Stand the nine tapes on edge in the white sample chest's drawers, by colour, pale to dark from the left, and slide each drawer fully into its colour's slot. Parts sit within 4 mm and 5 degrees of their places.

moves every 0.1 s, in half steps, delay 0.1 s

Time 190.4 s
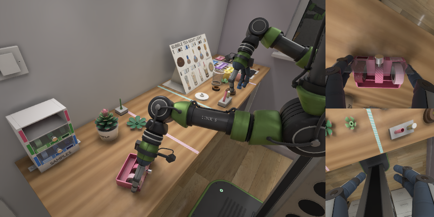C535 R592593430509599494579496561062t500460645i512539647m488539647e669555395 L491633346483598505467499405113t500564648i512433648m488434648e584561325

L500500500t500466501i500531503m500530502
L500488500
L498474501500502500500t500467501
L487456500500506500500
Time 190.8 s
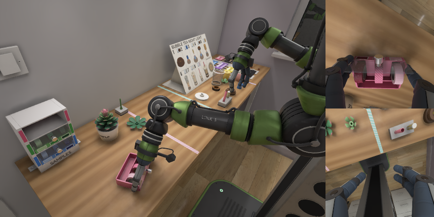C535 R592593430510599494579496561062t500460645i512539647m488539647e669555395 L491631346483598505467500406112t500563647i512434648m488434648e584561325

L470446500500512500500
L445438500500516500500
L424434498500516500500
L408436498501516502500
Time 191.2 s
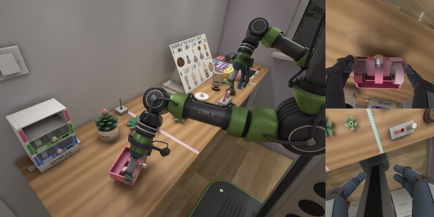C535 R592593430509599494579496561062t500460645i512539647m488539647e669555395 L484622346484598507460500408112t500563647i512434648m488435648e580562327

L400438495501516502500
L396440493501516502500
L397440490500516500500
L397442490500516500500
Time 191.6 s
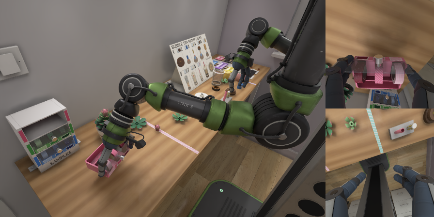C535 R592593430510599494579496561062t500460645i512539647m488539647e669555395 L466612345484598509452500413112t500563647i512434648m488435648e567563332

L398442487498516501500
L398440487499518503500
L399440489499520503500
L404442495501522502500
